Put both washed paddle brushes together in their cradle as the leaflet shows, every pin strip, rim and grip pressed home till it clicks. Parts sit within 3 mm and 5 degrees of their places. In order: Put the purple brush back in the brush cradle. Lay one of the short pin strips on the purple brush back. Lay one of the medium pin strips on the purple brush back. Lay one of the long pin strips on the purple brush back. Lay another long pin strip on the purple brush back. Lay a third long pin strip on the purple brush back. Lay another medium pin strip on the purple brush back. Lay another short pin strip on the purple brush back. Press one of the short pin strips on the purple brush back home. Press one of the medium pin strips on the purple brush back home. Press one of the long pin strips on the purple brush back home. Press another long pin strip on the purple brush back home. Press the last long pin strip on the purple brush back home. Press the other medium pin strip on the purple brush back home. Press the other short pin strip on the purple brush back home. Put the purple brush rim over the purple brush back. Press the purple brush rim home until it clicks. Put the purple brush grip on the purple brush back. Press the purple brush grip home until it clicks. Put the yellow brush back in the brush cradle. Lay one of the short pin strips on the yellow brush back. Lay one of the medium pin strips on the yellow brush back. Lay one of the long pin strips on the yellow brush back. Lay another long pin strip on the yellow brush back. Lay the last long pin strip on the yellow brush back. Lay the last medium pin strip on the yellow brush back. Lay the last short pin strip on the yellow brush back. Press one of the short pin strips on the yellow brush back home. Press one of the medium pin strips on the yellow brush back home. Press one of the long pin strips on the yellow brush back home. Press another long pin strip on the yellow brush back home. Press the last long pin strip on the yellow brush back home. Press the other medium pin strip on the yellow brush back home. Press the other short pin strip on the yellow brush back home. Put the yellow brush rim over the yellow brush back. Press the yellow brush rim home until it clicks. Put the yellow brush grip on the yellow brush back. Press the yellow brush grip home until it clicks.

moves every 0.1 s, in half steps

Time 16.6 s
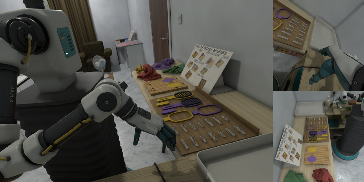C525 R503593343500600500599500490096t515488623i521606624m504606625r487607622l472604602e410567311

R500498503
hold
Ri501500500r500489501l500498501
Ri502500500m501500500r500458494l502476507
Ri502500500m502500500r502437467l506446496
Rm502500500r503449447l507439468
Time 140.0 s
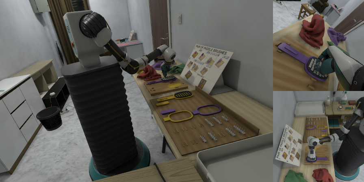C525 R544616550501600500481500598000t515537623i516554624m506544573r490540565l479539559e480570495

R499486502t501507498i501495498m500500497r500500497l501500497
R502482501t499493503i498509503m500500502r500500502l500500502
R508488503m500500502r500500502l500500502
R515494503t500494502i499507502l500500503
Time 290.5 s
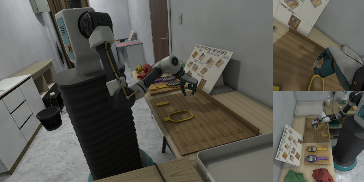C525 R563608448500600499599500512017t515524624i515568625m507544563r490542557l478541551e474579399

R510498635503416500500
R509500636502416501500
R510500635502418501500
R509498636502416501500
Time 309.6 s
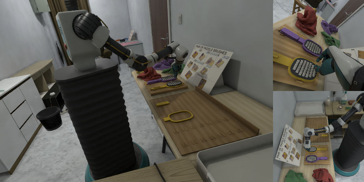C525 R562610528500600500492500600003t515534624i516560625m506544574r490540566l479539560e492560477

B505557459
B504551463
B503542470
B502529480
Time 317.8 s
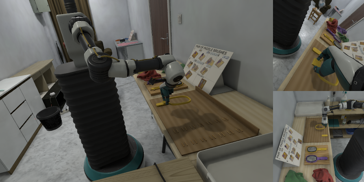C525 R527609432501600500481500598011t515529624i516567625m506545563r490541557l478542551e459541401

R516486629501498498500
R517494632502498497500
R518498630
R518498630500500497500
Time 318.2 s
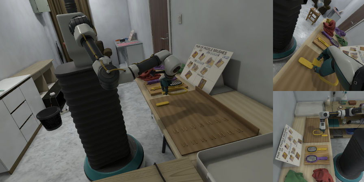C525 R531608462502600501480499598011t515529624i516567625m506545563r490542556l478542551e461558416

R517496632500500497500
R517496632501500496500
R517496632
R515498628500498497500t503516496r500501500
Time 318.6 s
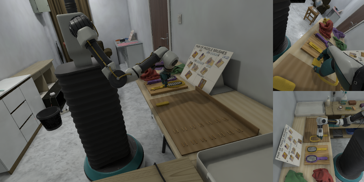C525 R535608489504600501480499598011t515529624i516567625m506545562r490542556l478542551e465572443

R516498626
R515500621500498497500
R512504604
R509510585
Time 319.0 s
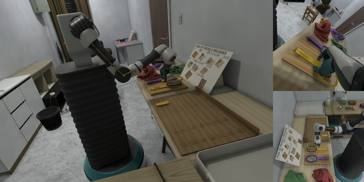C525 R538609513505600501479500598012t517529624i516566625m506545562r490543556l478542551e468574470

R505518555502500497500
R502522536
R500520514
R498512506
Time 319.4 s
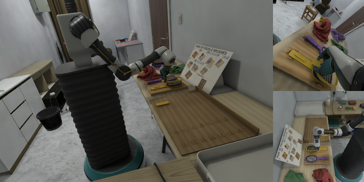C525 R539613519506600502479499598012t517529624i516566625m506545562r490543556l478542551e468573478

hold
R497500500498500499500t501517495
hold
hold
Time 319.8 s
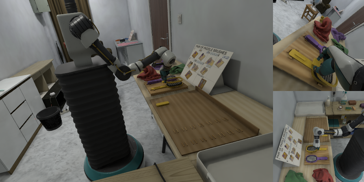C525 R539614519506600502479500598012t516529624i516566625m506545562r490543556l478542551e468573478

hold
R498504499500498497500
R498514496501496496500
R498520496
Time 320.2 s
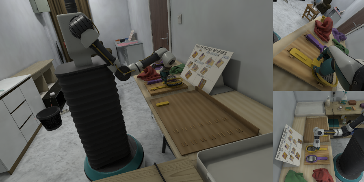C525 R539616519508600502477500597012t516529624i516566625m506545562r490543556l478542551e468574478

R497518498
R497510500
hold
R499498502
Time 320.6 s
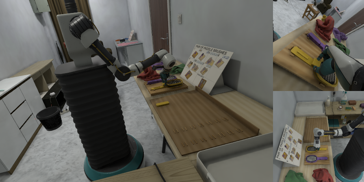C525 R539619518508600502477500597012t516529624i516566625m506545562r490543556l478542551e467574477

hold
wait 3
R497500500
R496504502
R498506503
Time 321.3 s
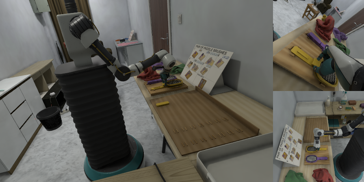C525 R539620518508600502477500597012t516529624i516566625m506545562r490543556l478542551e467574477

R499506502
hold
R500500500
hold
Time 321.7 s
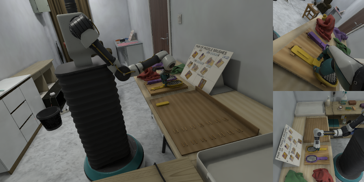C525 R539621518508600502477500597012t516529624i516566625m506545562r490543556l478542551e467574477

R499498502
hold
hold
Rt500509498i501491498
Rt499500500i500499500
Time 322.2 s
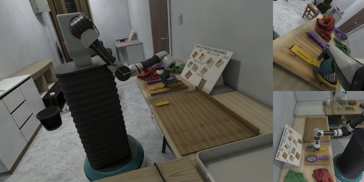C525 R539621518508600502477500597012t516529624i516567625m506545562r490543556l478542551e468574478

R499498502t500498500i500502500
Rt500496500i500504500
Rt500491500i500508500m500499503r500499502l500499501
Rt499492500m500499507r500498504l500498504
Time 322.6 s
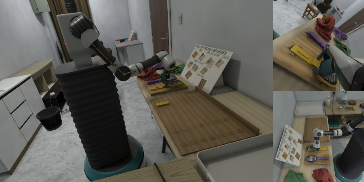C525 R539621518508600502477500597019t516524625i516571626m506544563r490542557l478541552e468574478

Rt499495500i500503500m500499509r500499503l500499503
Rr500499506l501499506
Rm500500505r500499505
Rr500499505
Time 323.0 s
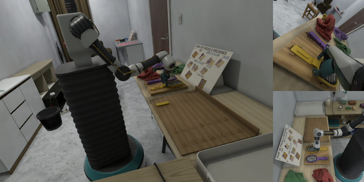C525 R539621518508600502477500597025t515519625i516575626m506543573r490540564l479539558e468574478

Ri499499500
Rl500500501
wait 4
R496498499
hold
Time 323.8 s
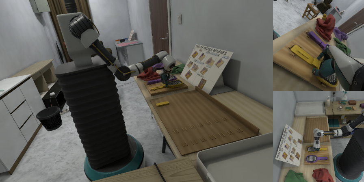C525 R539621518508600502477500597025t515519625i515574626m506543574r490540566l479539559e468574478

hold
hold
R499490502t499495500i500505500
R499482502t499488500i500513500
R500474503
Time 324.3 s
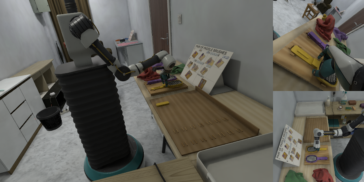C525 R539621518508600502477500597028t515517625i515577626m506543574r490540566l479539559e467574477

R506470502499502502500
R521472505
R533478509499502504500
R542484510498502506500
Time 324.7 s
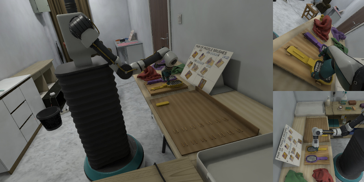C525 R543615519506600502478500598043t515507625i515587626m506543574r490540566l479539559e472571479

R545490510498504506500
R545496510499504504500
R545500510499502504500
R539506508499502504500
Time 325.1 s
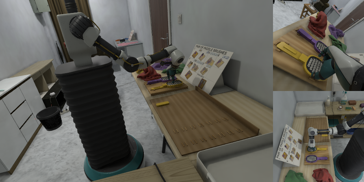C525 R552615521502600501480500598043t515507625i515587626m506543574r490540566l479539559e483561483

R531512508
R517514504499502502500
R503508502
R497508500
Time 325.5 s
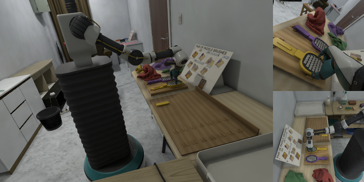C525 R557618522499600500481500598043t514507625i515587626m506543574r490540566l479539559e489554485

R496510502
R497514500
R497520500t501504500i501496500
R496526499t501509500i501493500m500500498r500501498l500500498
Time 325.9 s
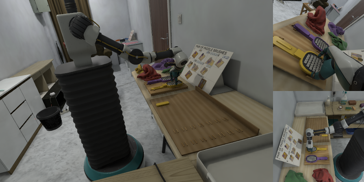C525 R558620522500600500481500598044t515506624i515587626m506543574r490540566l479539559e490552486

R494530498t500510500i500491500m500500497r500500497
R494532498t500511500i500490500m500500497l501500497
Rm500500497r500500497
R494518498t499508500i499493500m500500497r500500497l501501498
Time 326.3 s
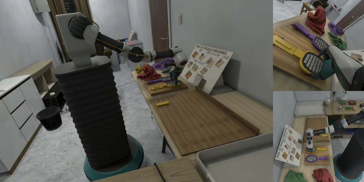C525 R558620522501600501481499598043t517507624i516587625m507543570r490540562l479539556e492550486

R492506497t499507500i499495500l500500498
R494496498499500502500t499504500i499497500m500499500r499500500l501500500
R494486498t500499500i500501500m500500504r500500502l500500502
R496478499t500495500i500504500m500500506l500500503
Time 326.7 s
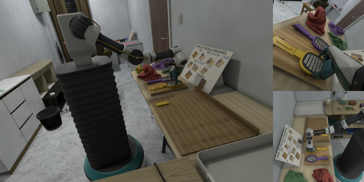C525 R558619522500600500481500598041t515509624i515586625m507543570r490540561l479540556e490554485

R496476499r500500502l500500503
R494482501r500500502
Rt500498500r500500502
R497496500r500500502l500499501
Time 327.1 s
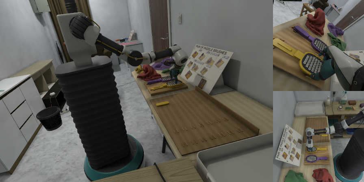C525 R557616522500600500481500598049t515503624i515591625m507543574r490540564l479540559e488555485

hold
hold
R497482500
R494466498
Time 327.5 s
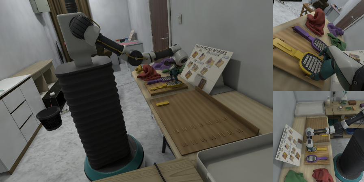C525 R557616522500600500481500598050t515502624i515591625m507543574r490540565l479539559e489555485

R487456484r500500501
R474460460t500506500i500493500
R462470426t500512500i500487500
R447484401t500512500i500487500
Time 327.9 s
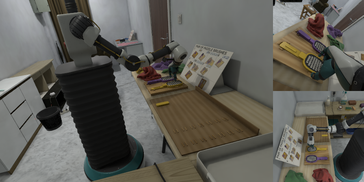C525 R553608514501600500481500598041t515508624i515584625m507543574r490540566l479539559e483562477

R438494383t500511500i500495500
R434498375t500503500i500495500
R432498374t500502500
R433500377t500502500
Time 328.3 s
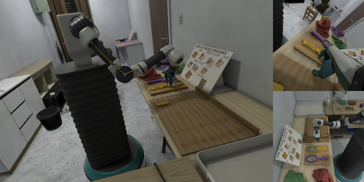C525 R542608492501600500481500598029t515516624i515577625m507543574r490540566l479539559e472570451

R435504378t500506499i501494499m500500499r500500499
R439512386t500502500i500499500m499500500r499500500
R449526405i500501500
R462538432
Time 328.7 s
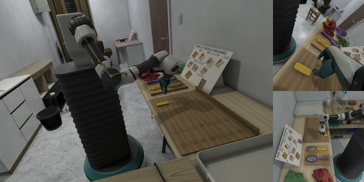C525 R529611465500600500481500598024t515519624i515573625m506543574r490540566l479539559e460563422

R478544462
R490542483m501500500
R497530498
R500516500
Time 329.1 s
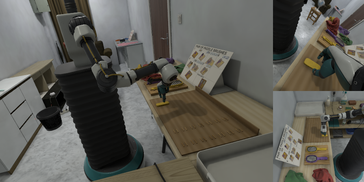C525 R526619460500600500481500598025t515519624i515575625m506543574r490540566l479539559e457563420

R499506502
hold
hold
hold
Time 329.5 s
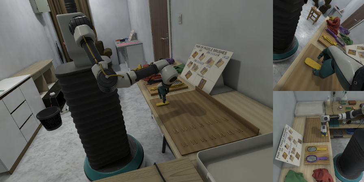C525 R526620460500600500481500598025t515519624i515575625m507543574r490540566l479539559e457564421

R499506502
R496516502
R494520501
R494520501
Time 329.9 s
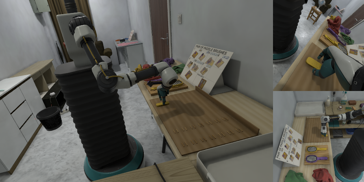C525 R525624460500600500481500598025t515519624i515575625m507543574r490540566l479539559e456565422

R496520502
R499518502
R500512500
R499506502
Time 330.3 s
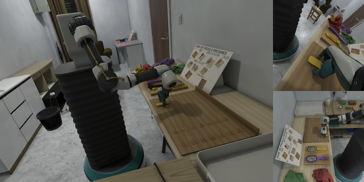C525 R525628460500600500481500598025t515519624i515575625m507543574r490540566l479539559e456567424

hold
hold
Rt500505500i500496500
hold
hold
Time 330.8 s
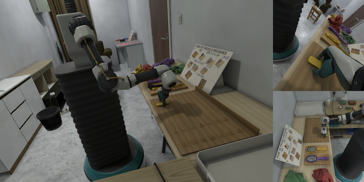C525 R525628460500600500481500598022t515520625i515572625m507543574r490540566l479539559e456567424

R499500502t500505500i500496500
Rt500505500i500496500
Rt500505500i500496500
Rt500506499i500496500
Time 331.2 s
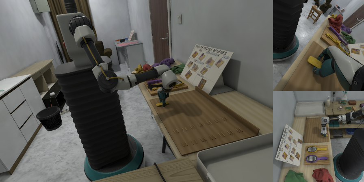C525 R525628460500600500481500598018t515523625i515569625m507543574r490540566l479539559e456567424

Rt500506499i500496500
Rt500503499i500498500
Rt500505499i500496499r500500499
Rt500511497i501491497m500500497r501500497l501501498
Rt501516496i502487496
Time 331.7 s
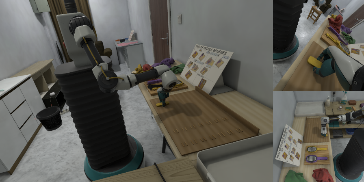C525 R525628460500600500481500598014t515526624i515567625m507543574r490540565l479539559e456567424

Rm500500497r500500497l501500497
Rt501514497m500500497r500500497l500500497
Rm500500497r500500497
Rm500500497r500500497l500500498
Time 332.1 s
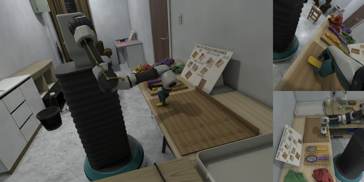C525 R525628460500600500481500598013t515527624i515566625m507543569r490540561l479539555e456567424

Rm500500497r500500497l500501498
hold
R498492503m500500497r500501498l500501498
R498480503
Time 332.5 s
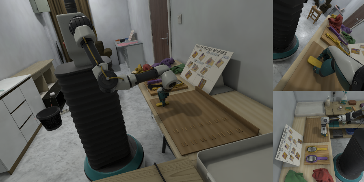C525 R525628460500600500481500598013t515527624i515566625m507543567r490540559l479540553e456567424

R498458503
R497440505m500501498r499501499l500501499
R498428523
R497424552
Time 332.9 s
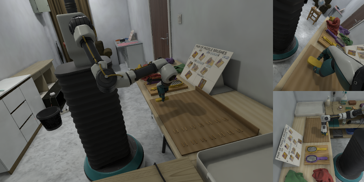C525 R525617462500600500481500598014t515527624i515566625m507544563r490541557l478541552e456563419

R496436585m500501499r500501499l500500499
R495456611
R494478626
R496490630
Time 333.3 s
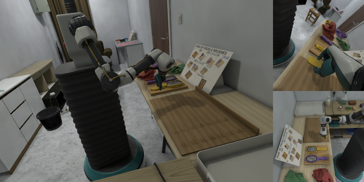C525 R524608482500600500481500598014t515527624i515566625m507545563r490542556l478541551e458572434

R494498626
R493504620500502500500
R494514606
R495524587
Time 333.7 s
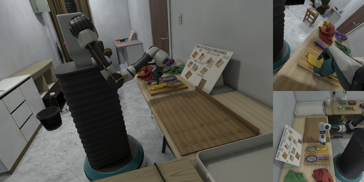C525 R523609504500600500482500598014t515527624i515566625m507545563r490542556l478541551e457579464

R496530561
R497534535
R500530514
R498520506
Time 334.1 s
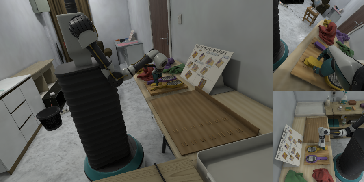C525 R523616515500600500482500598014t515527624i515566625m507545563r490542556l478541551e455580474

R497510500
R497502500
hold
hold
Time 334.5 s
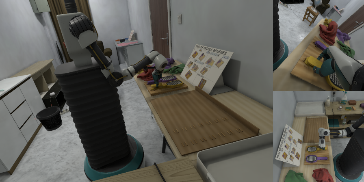C525 R523618515500600500482500598014t515527624i515566625m507545563r490542556l478541551e455580474

hold
R499502502500500497500
R499506502498502496500
R499506502
R499502502
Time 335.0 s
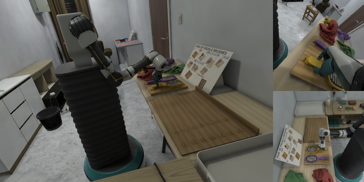C525 R523619515502600499483501598014t515527624i515566625m507545563r490542556l478541551e454580474

hold
hold
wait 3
R499502502
R499506502
